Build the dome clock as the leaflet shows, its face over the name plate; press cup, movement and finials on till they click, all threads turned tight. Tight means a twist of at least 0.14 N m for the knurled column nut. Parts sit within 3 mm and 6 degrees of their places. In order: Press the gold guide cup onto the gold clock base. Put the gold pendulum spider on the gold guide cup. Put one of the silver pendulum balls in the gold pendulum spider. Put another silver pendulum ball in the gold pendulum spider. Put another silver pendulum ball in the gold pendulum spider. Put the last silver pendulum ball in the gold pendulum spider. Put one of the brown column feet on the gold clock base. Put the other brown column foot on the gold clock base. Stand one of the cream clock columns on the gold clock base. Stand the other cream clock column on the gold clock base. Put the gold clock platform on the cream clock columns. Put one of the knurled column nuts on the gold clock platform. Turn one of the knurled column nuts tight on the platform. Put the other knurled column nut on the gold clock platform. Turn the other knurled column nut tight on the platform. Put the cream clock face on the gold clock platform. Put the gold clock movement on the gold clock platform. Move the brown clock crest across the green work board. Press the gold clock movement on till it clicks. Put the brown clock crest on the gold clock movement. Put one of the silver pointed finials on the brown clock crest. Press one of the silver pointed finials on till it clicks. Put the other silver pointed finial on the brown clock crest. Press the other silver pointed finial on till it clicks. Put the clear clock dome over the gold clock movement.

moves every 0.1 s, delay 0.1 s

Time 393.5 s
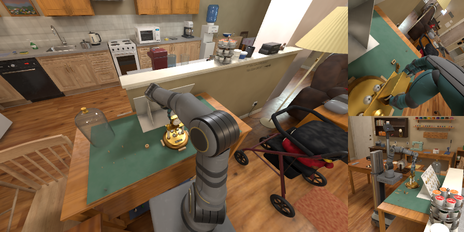C543 R503613370500600500591500541053t513507604i520572605m505572605e523553292

R500490501t500498500i500502500m500502500
R502480501499498500500t500506500i500497500m500498500
R510469504498492499500t501519499i499490500m500491499
R521464507496484498500t501529495i499485499m500486497
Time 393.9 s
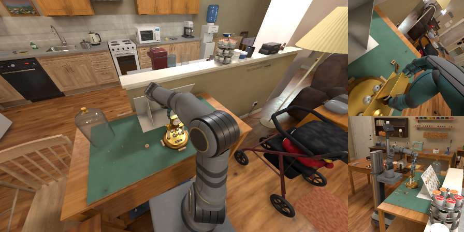C543 R502611370500600500591500541055t513506604i520573605m505573605e523552292

R536469512494473496500t502530493i499485498m499485497
R548480516492464494500t502526492i499485497m499485497
R552494517492457492500t501516494i499487497m500488498
R552505517492454490500t500510497i499490498m500490498
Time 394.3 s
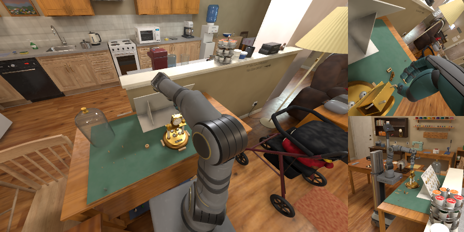C543 R511601372504600495579500561006t515537599i519555603m505556602e524551286

R547514515493453489500t497481508i501505503m501504504
R543520513494454489500t498480508
R539526512496454488500
R536529510498454488500
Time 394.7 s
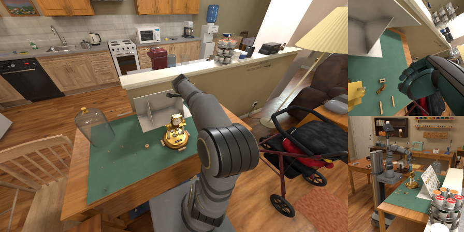C543 R527604377518598492541500591010t513531603i519554605m505554605e525550279

R533533509499453487500t500497500
R531534508501454488500
R527535507502457488500
R524534506503461490500
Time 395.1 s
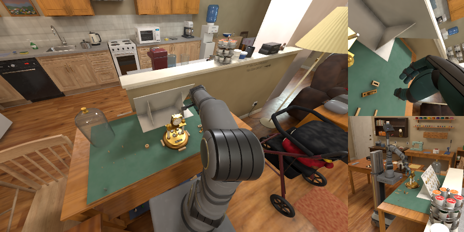C543 R537614380532595502492501600020t513523605i520556605m506556605e526550278

R521533505504465490500
R519534504505467491500
R517536503505469492500
R516539503505469493500
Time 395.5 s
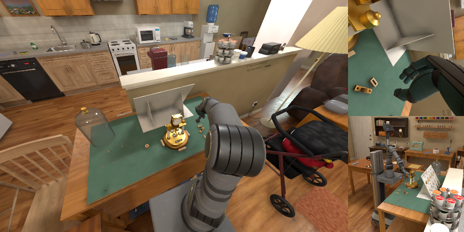C543 R544624382537591519454500589020t513523604i520556605m506556605e528550281

R514549503506469493500
R513556503507470494500
R509554503506478495500
R506543502e527513524
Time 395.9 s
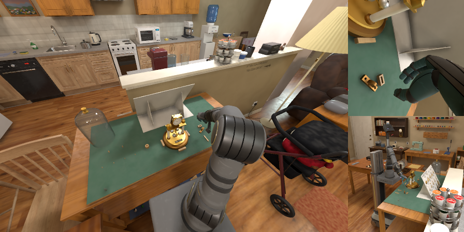C543 R549638383534587535428501569020t513523604i520556605m506556605e535552289

R502526501
hold
hold
hold
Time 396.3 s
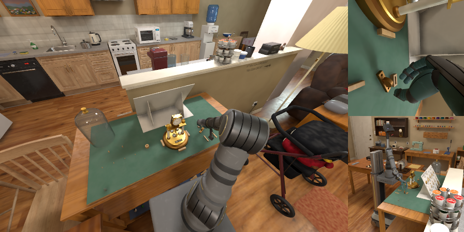C543 R550649384532585542421500561020t513523604i520556605m506556605e541555295

hold
R500500501
hold
R500501501
R500506502500499500500
R500511502
R500517503
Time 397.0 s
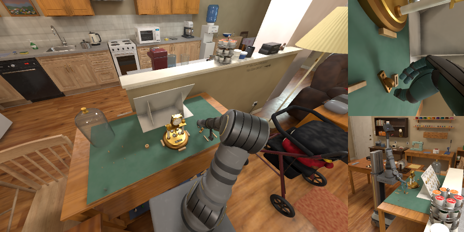C543 R550650384532585542420500560020t513523604i520556605m506556605e542556295

R499520502500499501500t500504500i500496500m500496500e507508513
R499521500499499501500t500504499i500498499m500498499e490507520
R500514500500499500500t500508498i500496499m499496498e473504521
R500506501t500501500i500499500m500499500e471502517
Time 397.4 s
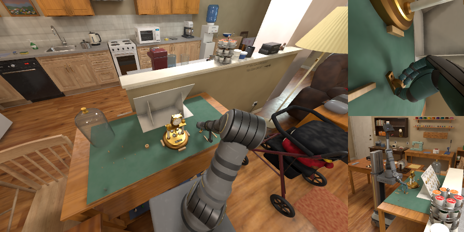C543 R550657385531585542420500560015t513526604i520553605m506553605e543558299

Rt500503500i500498500m500498500e480500509
Rt500504499i500497499m500497499
Rt500502500i500496500m500496500
Rt500501501
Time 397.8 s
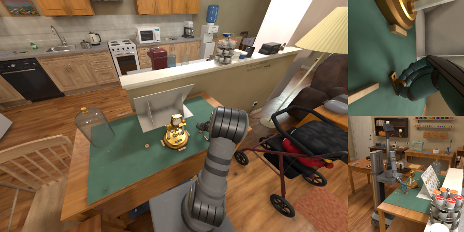C543 R550657385531585543419500559008t513530603i520550604m505550604e536558303

Rt500496501i500497501m500497501
Ri500496500m500496500
Ri500495500m500495500
Ri500494500m500495500
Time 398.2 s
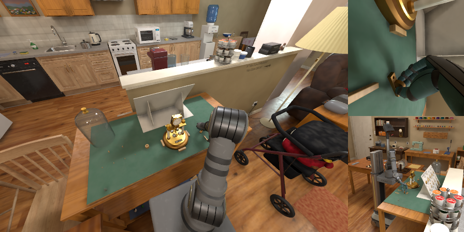C543 R550657385531585543419500559007t513527604i520547605m505547605e536558303

Rt500502500i500499500m500500499
Rt501507499i499499499m500500499
R500498500t501511497i499498497m500499498
R500491500i499499498m500498499
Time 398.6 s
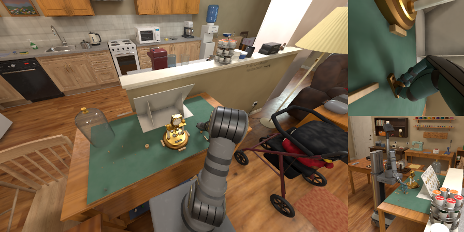C543 R550657385532585543419500559005t513527605i520544606m506545605e536558303

R499480500t501510498i499495498m499495499
R498464500500502500500i499494498
R495449499500503500500m499494498
R490438498500506500500
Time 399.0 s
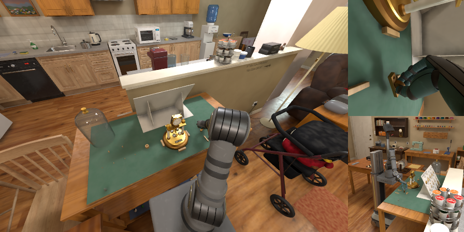C543 R550651385532585542420500560004t513529605i520545606m505545606e535557300

R486433496500508500500
R480432495500511500500
R476432493500513500500
R470435492500515500500
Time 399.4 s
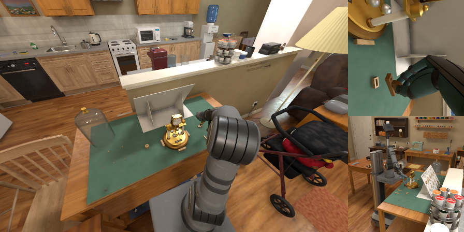C543 R546631383535585539425500566003t513529605i520544605m505544605e530551287

R466437491500516500500
R461440489500516500500
R458443488500516500500
R452448486500516500500
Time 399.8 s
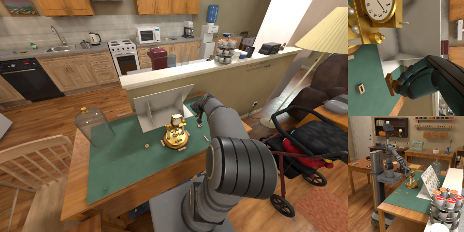C543 R535611380541585533436500577003t513529605i520544605m505544605e527549272

R448456484500516500500
R441468482500515500500e479504481
R438481481500514500500
R440496482500512500500
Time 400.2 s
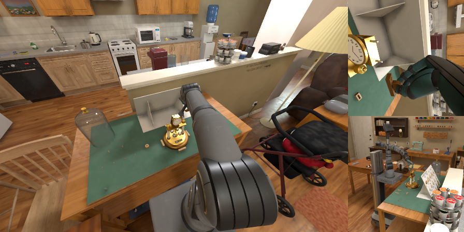C543 R519598374546585526450500586003t513529605i520544605m505544605e522550264

R448508484500509500500
R464515489
R479517494500503501500
R491513498
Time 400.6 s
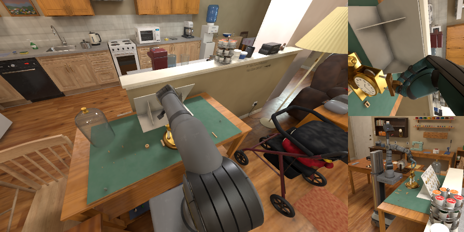C543 R503599369549584522458500591003t513529605i520544605m505544605e517551262

hold
hold
hold
hold
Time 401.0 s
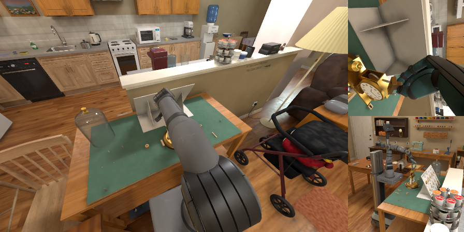C543 R502602369548585522459500591000t511530605i520544605m505542604e516551262

R501494501t503506498i499497499m501500500
R501488501
R500481501
R500477501t503505498
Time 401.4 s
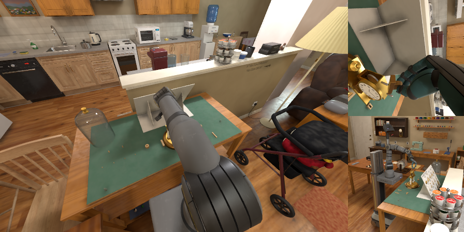C543 R502600369548585522459500591001t512531604i520545606m506543605e516551262

R496474500
R491474499
R479484497502500501500
R466497495503500503500i499495498
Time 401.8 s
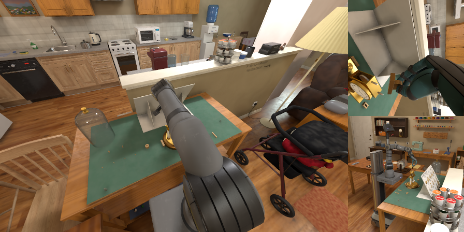C543 R500592369548585522459500591001t512530604i520545606m506542604e517551262

R453514492505500504500t502506499e491502499
R445526491507500506500m499499500e487502499
R442535490508500507500t502507498i498494498e483503499
R441540490509500508500m500499499
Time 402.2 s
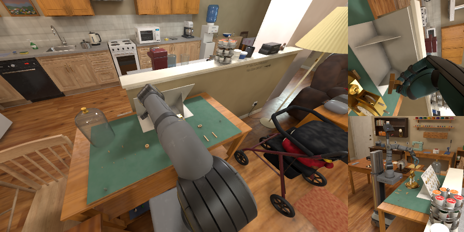C543 R486596366545585526459493591001t512530604i520545606m505542604e515551262

R442542489510500509500t502507498m500499499
R442543489511500509500t502508498i498492497m500498499
R442543489511499509500
R443546489511499509500
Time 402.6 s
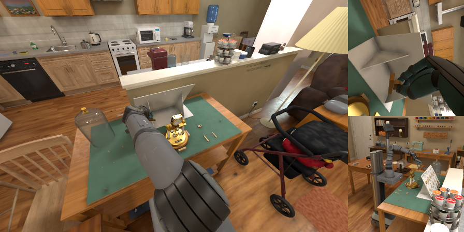C543 R468609363537586536461480590000t512531604i520545606m505542604e507553261

R445548490511499509500
R447551491510500508500
R452555492509500508500
R457559493508500507500
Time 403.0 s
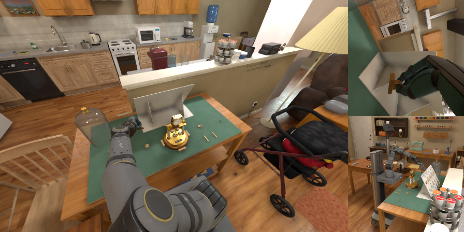C543 R450623360530584546463466586000t512531604i520545606m505541604e489564254

R468563494507500505500
R477563496505500504500
R488554498t503508497m500499500
R495541500
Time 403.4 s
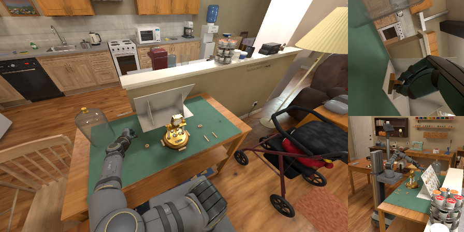C543 R439642358526582552465458584000t512531604i520545606m505541604e475583249

R499524500
hold
hold
hold
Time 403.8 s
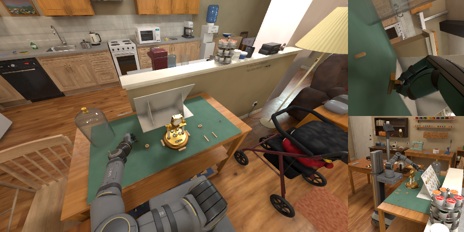C543 R439651358525582552466457584000t512531604i520545606m505541604e470591248

R501500501
hold
R501501501498500499500i499494498m500501500
R500503502496500496500t502507498
R500504502495499495500
R500505502t502506499
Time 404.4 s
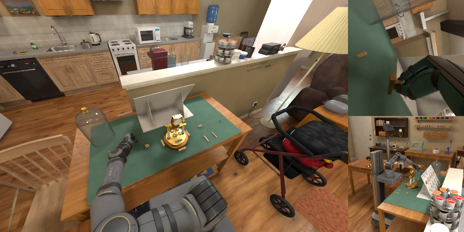C543 R439651358526582551465459584000t512531604i520545606m505542604e470591249

R500505501497500498500
R498505499
R497504498
R497503498
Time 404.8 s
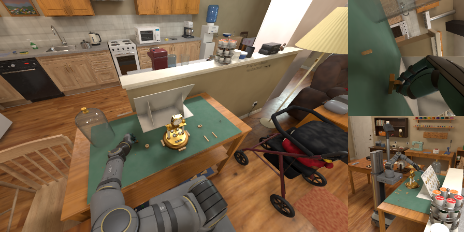C543 R438653358529583548463463585000t512531605i520545606m505542604e470589251

R497503497t503505498
R497504497
R497504498
R497504498
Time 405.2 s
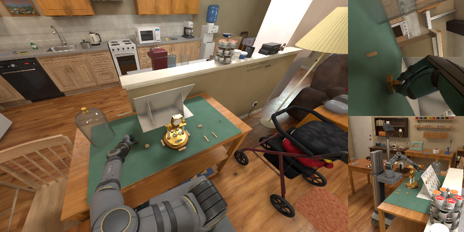C543 R437654357529583548464463586001t513530604i520545606m505543604e470590251

R498505498
R498505498
R498504499
hold
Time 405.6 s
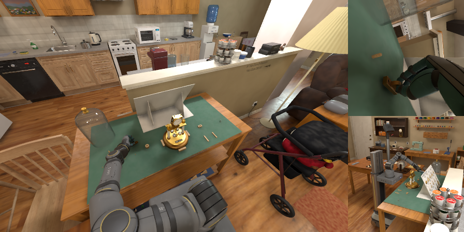C543 R436656356529583548464463586001t513530604i520545606m505543605e470591251

hold
R501500501
hold
hold
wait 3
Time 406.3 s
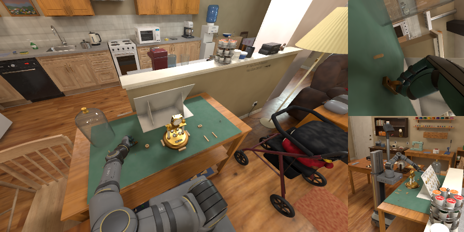C543 R436656356529583548464463586002t513530604i520545606m505543605e470591251

Rt500503499i499497499
Rt500501500i500499500m500499500
Rt500499500i500501500m500501500
Rt500498500i500501500m500502500
Rt500498500i500502500m500503500
Rt501497500i500503500m500504500
Rt500493500i499510499m500510500
Rt500493500m500510500
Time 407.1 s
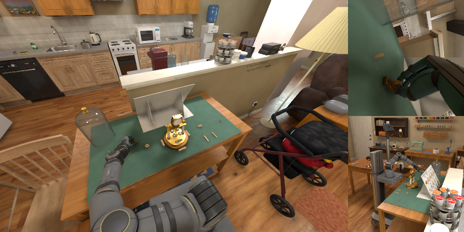C543 R436656356529583548464463586007t513527604i521548606m505546605e470591251

Rt500496500
Rt500499500i500503500m500504501
hold
hold
